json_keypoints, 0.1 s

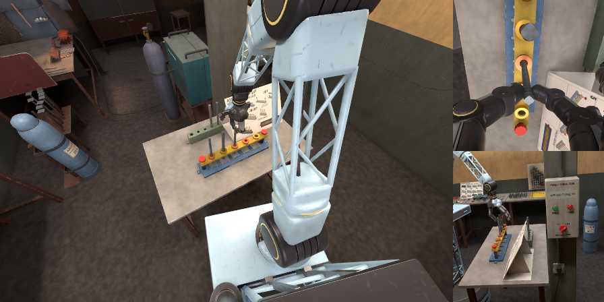R 604 18 270, 6 2 -100, 95 29 7, 6, tips 0 -17 175, 30 95 176, 0 13 178, -30 94 176. Camera 11 189 928, 57 -12 -82, -20 -98 0
{"arm": {"points": [596.9, 15.1, 389.3, 591.9, 14.1, 268.7, 616.9, 21.8, 270.4], "thumb": [0.0, -17.0, 175.2], "index": [30.3, 95.0, 176.5], "middle": [0.0, 12.5, 177.7], "ring": [-30.3, 94.5, 176.1]}}

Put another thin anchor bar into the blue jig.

{"arm": {"points": [596.5, 15.1, 387.7, 594.6, 15.2, 267.3, 613.7, 21.0, 268.7], "thumb": [0.0, 8.1, 162.3], "index": [30.3, 94.9, 176.5], "middle": [0.0, -26.0, 153.7], "ring": [-30.3, 94.4, 176.2]}}
